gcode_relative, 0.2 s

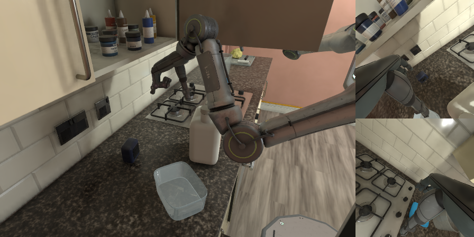R 688 -496 310, 0 0 -100, 100 0 0, 114, tips 18 -13 147, 25 124 148, 5 125 149, -15 125 145, -33 123 122. L 729 265 309, 0 0 -100, -100 0 0, 83, tips 18 13 147, 18 -124 147, 7 -52 88, -12 -48 79, -25 -46 71. Camera 405 899 624, 36 -78 -50, -91 -41 -1

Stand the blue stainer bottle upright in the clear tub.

T1 G91 G1 X-0.1 Y-0.3 Z12.9
T2 G91 G1 X0.0 Y-0.8 Z12.0 A0.0 B0.0 C0.0 S82.6
